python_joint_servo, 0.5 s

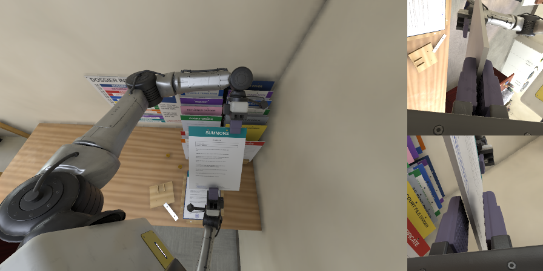R joints -21 -8 -27 89 -26 62 -77, 292 61 329, 55 45 71, -55 -45 71, 20. L joints 75 38 -74 92 123 -94 5, 477 128 514, -54 -45 -71, -55 -45 71, 4. Torso joints 600. Base. Head 42 62. Camera 208 43 950, 35 31 -88, 67 -74 0
right.servo_j([-0.372, -0.142, -0.469, 1.561, -0.461, 1.079, -1.352])
right.gripper.move(0.020)
left.servo_j([1.308, 0.660, -1.295, 1.602, 2.152, -1.639, 0.093])
left.gripper.move(0.004)
torso.move(0.600)
base.move(0.000, 0.000, 0.000)
head.move(0.732, 1.081)

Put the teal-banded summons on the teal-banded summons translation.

right.gripper.move(0.000)
left.servo_j([1.307, 0.660, -1.294, 1.600, 2.155, -1.640, 0.092])
left.gripper.move(0.022)
